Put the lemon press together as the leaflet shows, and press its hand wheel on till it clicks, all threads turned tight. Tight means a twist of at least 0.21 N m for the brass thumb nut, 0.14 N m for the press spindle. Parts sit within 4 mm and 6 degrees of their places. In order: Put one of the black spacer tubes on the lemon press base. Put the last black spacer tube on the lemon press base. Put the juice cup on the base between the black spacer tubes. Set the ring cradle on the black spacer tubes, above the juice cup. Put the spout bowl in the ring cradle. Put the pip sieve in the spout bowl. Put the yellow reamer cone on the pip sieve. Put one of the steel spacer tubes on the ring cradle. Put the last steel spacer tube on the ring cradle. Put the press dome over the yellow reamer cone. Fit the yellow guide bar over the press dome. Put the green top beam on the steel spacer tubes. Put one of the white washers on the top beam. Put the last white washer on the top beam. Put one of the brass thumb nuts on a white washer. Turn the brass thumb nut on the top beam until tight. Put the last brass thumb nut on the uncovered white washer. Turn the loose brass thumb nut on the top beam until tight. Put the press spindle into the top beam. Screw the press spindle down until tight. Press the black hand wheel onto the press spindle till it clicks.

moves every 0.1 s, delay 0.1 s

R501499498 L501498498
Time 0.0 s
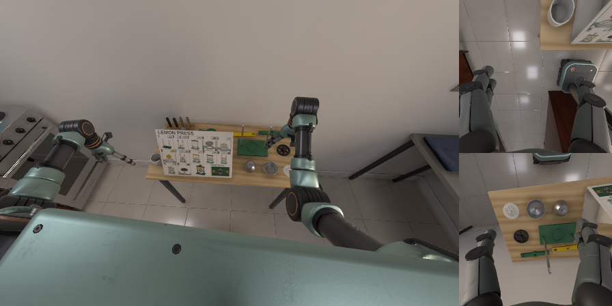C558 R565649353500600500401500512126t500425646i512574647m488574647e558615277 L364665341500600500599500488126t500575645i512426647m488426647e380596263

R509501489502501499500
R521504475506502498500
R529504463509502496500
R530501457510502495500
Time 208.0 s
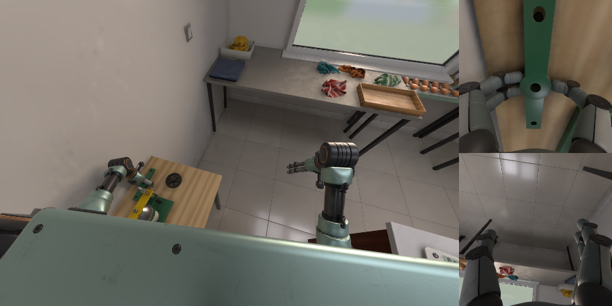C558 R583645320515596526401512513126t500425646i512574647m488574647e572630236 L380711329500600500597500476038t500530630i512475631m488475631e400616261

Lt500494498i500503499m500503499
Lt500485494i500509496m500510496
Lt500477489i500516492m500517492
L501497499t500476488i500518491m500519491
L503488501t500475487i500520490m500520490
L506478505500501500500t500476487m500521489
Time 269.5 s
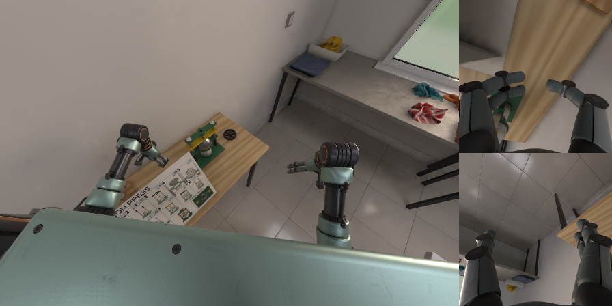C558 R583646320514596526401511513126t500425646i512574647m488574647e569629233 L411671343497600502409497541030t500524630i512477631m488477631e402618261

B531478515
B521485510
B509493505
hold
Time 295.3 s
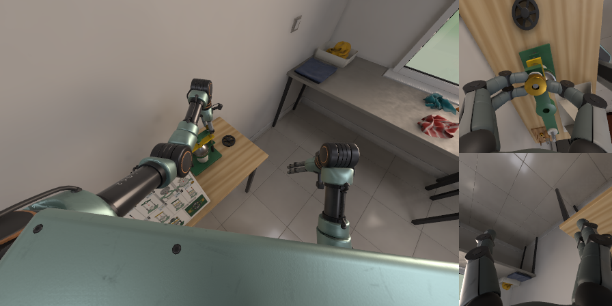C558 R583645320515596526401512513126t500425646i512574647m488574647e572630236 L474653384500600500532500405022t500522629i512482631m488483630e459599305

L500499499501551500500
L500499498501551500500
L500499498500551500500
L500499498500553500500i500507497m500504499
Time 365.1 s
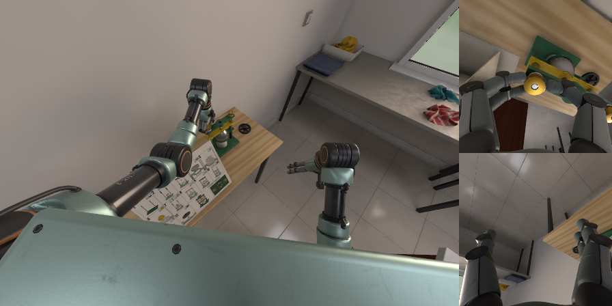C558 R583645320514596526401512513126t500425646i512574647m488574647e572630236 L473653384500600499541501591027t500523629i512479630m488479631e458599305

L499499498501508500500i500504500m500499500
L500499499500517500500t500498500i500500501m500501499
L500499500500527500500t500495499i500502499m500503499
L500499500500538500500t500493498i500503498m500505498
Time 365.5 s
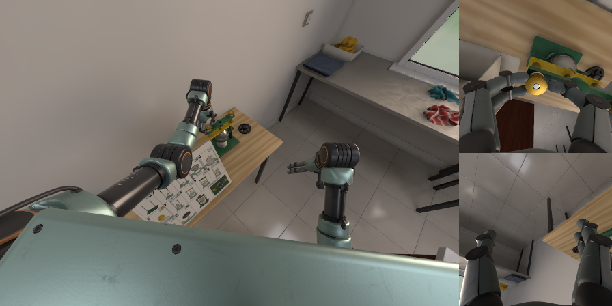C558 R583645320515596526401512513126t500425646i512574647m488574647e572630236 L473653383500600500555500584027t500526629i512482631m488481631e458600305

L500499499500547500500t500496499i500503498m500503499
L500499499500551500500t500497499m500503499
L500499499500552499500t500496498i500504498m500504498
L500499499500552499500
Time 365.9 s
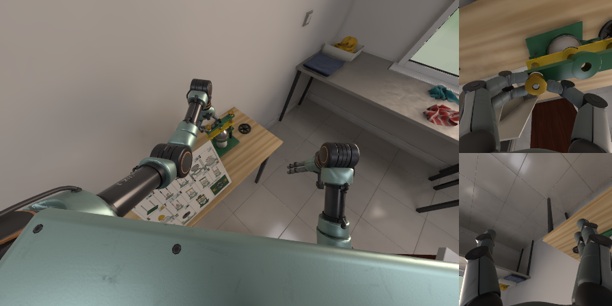C558 R583645320515596526401512513126t500425646i512574647m488574647e572630236 L473653383500600500595500533023t500522629i512482630m488483630e458600305

L499499499500552500500t500495498i500505498m500505498
L500499499500551500500t500494498m500506498
L500498499500551500500i500505498
L500498499500551500500
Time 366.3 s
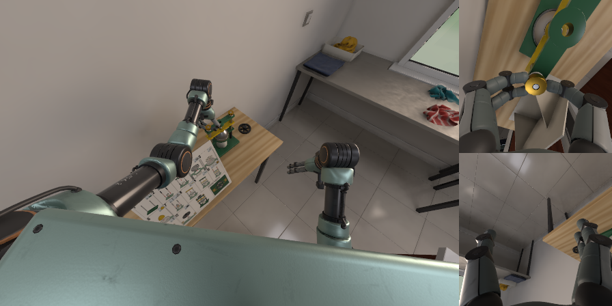C558 R583645320514596526401512513126t500425646i512574647m488574647e572630236 L473653383500600500590500456022t500522629i512482630m488483630e458599305

L499499498500552500500t500494497
L499499498500552499500
L499499498500552499500
L499499498500552500500
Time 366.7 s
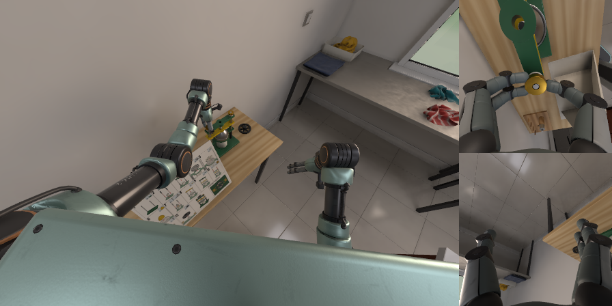C558 R583645320514596526401512513126t500425646i512574647m488574647e572629236 L473653383500600500532500405022t500522629i512482630m488483630e458600305

L499499498500552500500
L499499499500552500500
L499499499500552500500
L499499498500552500500
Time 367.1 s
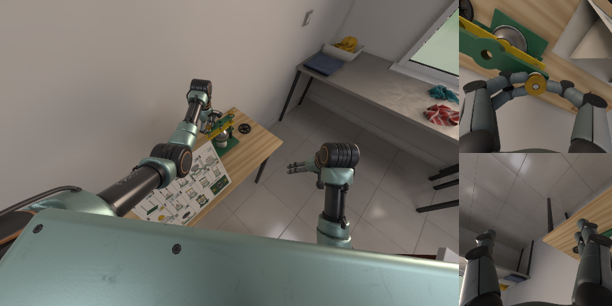C558 R583645320514596526401511513126t500425646i512574647m488574647e572630236 L473653383500600500456500410022t500522629i512482630m488483630e458600305

L499499498500551499500
L499499499500553499500t500495498
L499499499500553500500t500494497m500506497
L499499499500552500500
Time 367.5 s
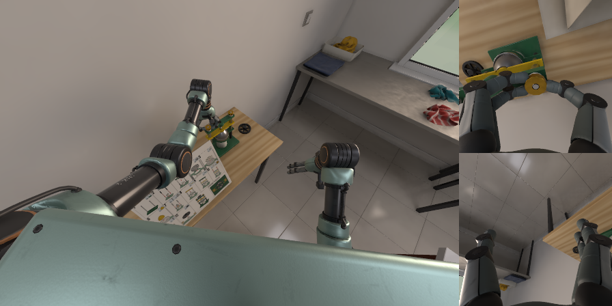C558 R583645320514596526401511513126t500425646i512574647m488574647e572630236 L473653383500600500405500467022t500522629i512482630m488483630e458600305

L499499499500551500500
L499499499500552500500
L499499499500552500500
L499498499500551499500
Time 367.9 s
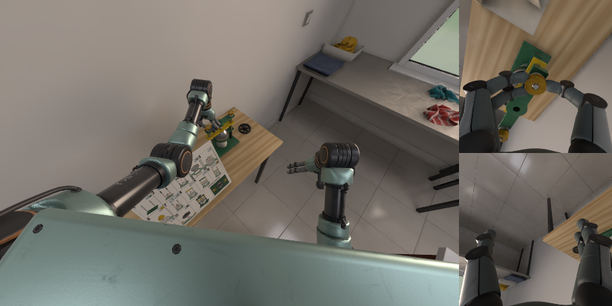C558 R583645320514596526401511513126t500425646i512574647m488574647e572630236 L473653383500600500410500544022t500522629i512482630m488483630e458599305

L499499499500552499500t500495498i500504499m500505498
L499499499501552500500i500505498m500506497
L499498499501549500500
L499499499500531500500
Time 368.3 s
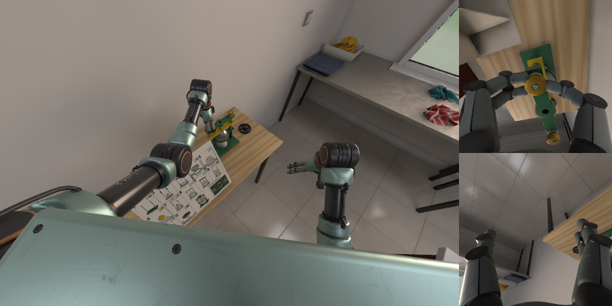C558 R583645320514596526401511513126t500425646i512574647m488574647e572630236 L473653383500600500467500594022t500522629i512482630m488483630e458600305

Li500504499m500505498
Lt500497498i500503499m500504498
Lt500496498m500505498
L499499499500501500500t500497499i500502499m500503499
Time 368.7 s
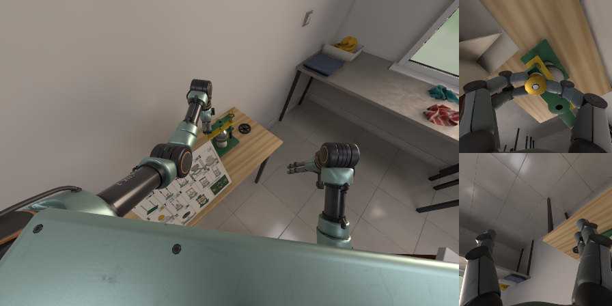C558 R583645320514596526401511513126t500425646i512574647m488574647e572630236 L473653383500600500494500600022t500522629i512482631m488483630e458600305

L499499499500505500500t500499500i500501500m500501500
L499499499500506500500t500501500i500499500m500499500
L499499499500498500500t500502500i500498500m500498500
L499499499500486499500t500503500i500497500m500497500
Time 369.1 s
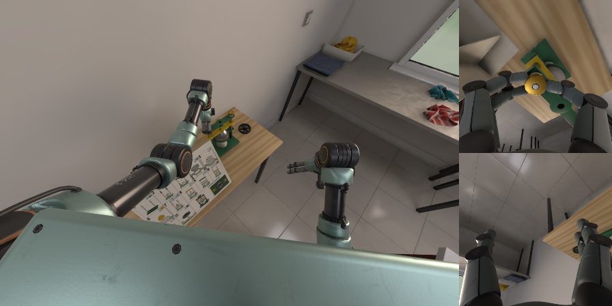C558 R583645320514596526401511513126t500425646i512574647m488574647e572630236 L473653383500600500499500600024t500523629i512481631m488482631e458600305

L499499499500468499500t500504500i500496500m500496500
L500499499500454500500i500494500m500493500
L500498498500447500500m500495500
L500498498500446500500t500500501i500497500
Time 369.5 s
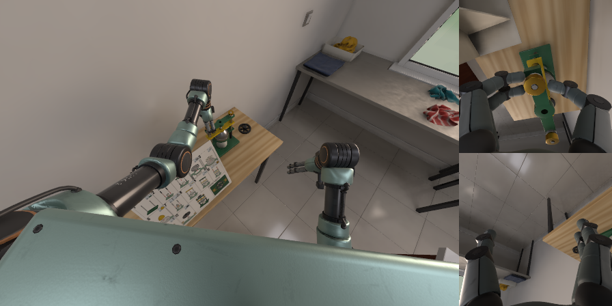C558 R583645320515596526401512513126t500425646i512574647m488574647e572630236 L473653384500600500447500585033t500527629i512476631m488476631e458600305

L500499498500446500500
L500499499500445500500t500499500
L499499499500446500500
L499499499500446500500
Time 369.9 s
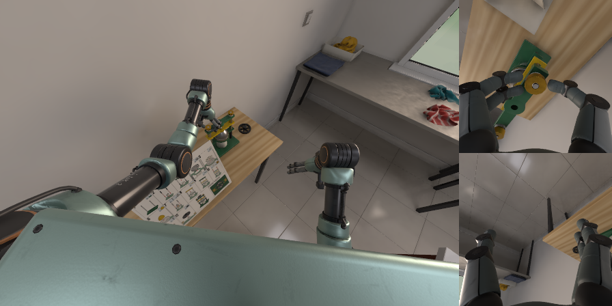C558 R583645320514596526401511513126t500425646i512574647m488574647e572630236 L473653384500600500402500519035t500526629i512474631m488475631e458600305

L499499498500446500500
L500499498500447500500
L500499498500446500500
L499499499500446500500
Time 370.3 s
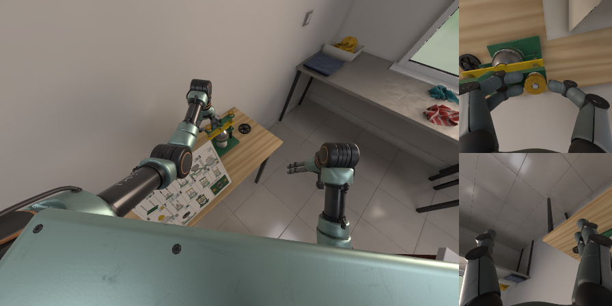C558 R583645320515596526401512513126t500425646i512574647m488574647e572630236 L473653383500600500419500442035t500526629i512474631m488475631e458600305

L499499499500445500500
L499499499500446500500
L500499499500446500500
L500499499500446500500
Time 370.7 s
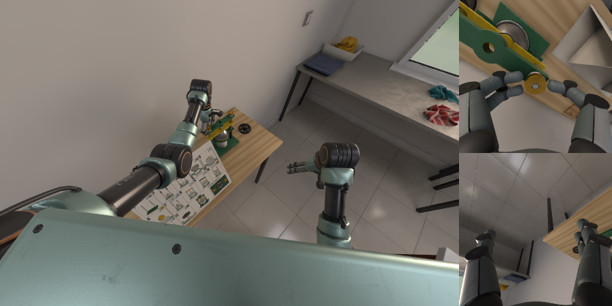C558 R583645320515596526401512513126t500425646i512574647m488574647e572630236 L473653383500600500488500401035t500526629i512474631m488475631e458600305

L500499498500446500500
L499498498500446500500
L499499499500445500500
L499499499501445500500
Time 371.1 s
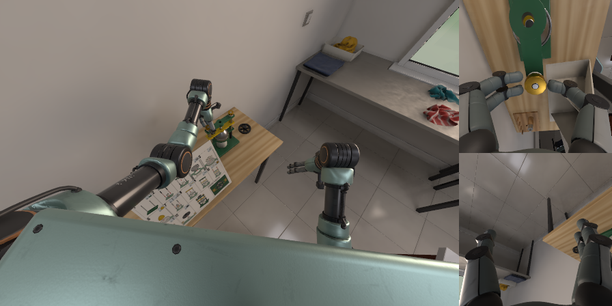C558 R583645320514596526401512513126t500425646i512574647m488574647e572630236 L473653383500600500565500424035t500526629i512474631m488475631e458600305

L500499499501447500500
L500499498500446500500
L500499498500445500500
L499499499500445500500
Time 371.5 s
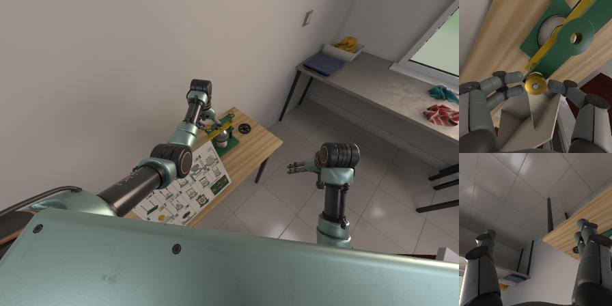C558 R583645320514596526401512513126t500425646i512574647m488574647e572630236 L473653383500600500600500496035t500526629i512474631m488475631e458600305

L499499499500447500500
L499499499500446500500
L500499498500446500500
L500499498500451500500
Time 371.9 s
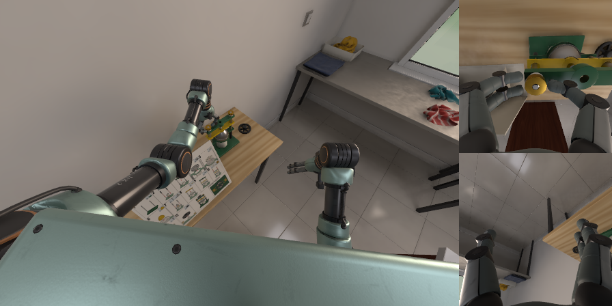C558 R583645320514596526401512513126t500425646i512574647m488574647e572630236 L473653383500600500572500570035t500526629i512474631m488475631e458600305

L500498499500468500500
L499499499500489500500
L499499499
hold
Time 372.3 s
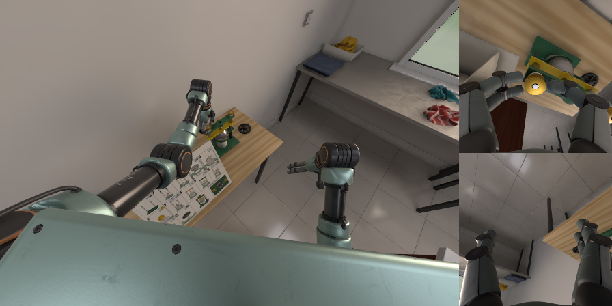C558 R583645320514596526401512513126t500425646i512574647m488574647e572630236 L473653383500600500540500592035t500526629i512474631m488475631e458600305

Lt500496501i500505500m500504500
L500499498500501500500m500505500
Lt500496500i500505500m500505500
L500499498500502500500t500502500i500505500m500505500
L499499498500503500500i500505500m500505500
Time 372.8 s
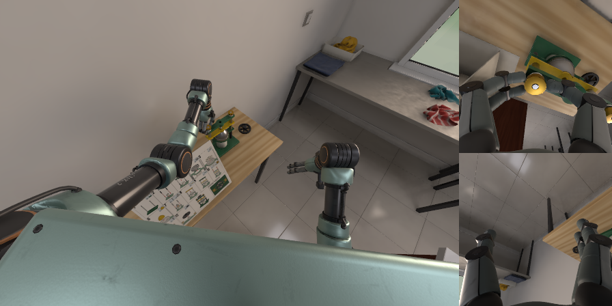C558 R583645320514596526401512513126t500425646i512574647m488574647e572630236 L473653383500600500540500591028t500523630i512479631m488479631e458600305

L499499498500505500500i500505500m500505500
L499498499500508500500i500500499m500505500
L500499500500517500500t500496499i500502499m500502499
L500499500501527500500t500493497i500504497m500503497
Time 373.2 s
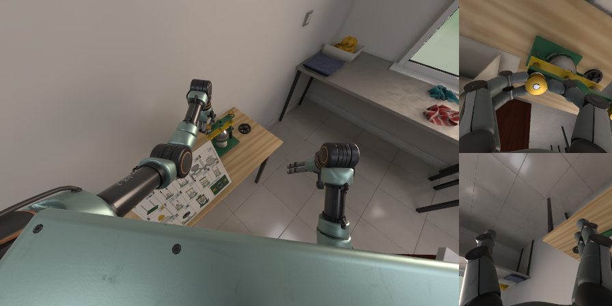C558 R583645320515596526401512513126t500425646i512574647m488574647e572630236 L473653383500600500548500588026t500526630i512482631m488483631e458600305

L499499500501537500500t500491496i500506497m500504497
L499499500500547500500i500507496m500505497
L499498500500550500500i500507497
L499498500500551499500t500493497i500509497m500506498
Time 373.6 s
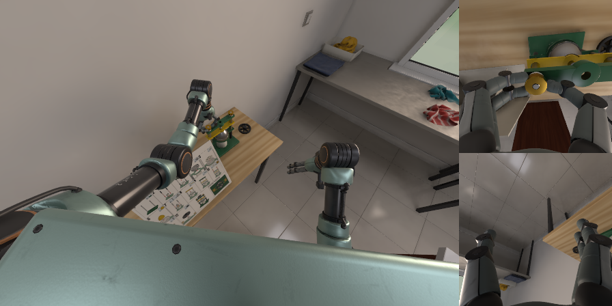C558 R583645320514596526401512513126t500425646i512574647m488574647e572630236 L473654383500600500587500550022t500522629i512482630m488484630e458600305

L500498500500552499500
L500498500501552500500
L500498499501552500500
L500498499500552500500
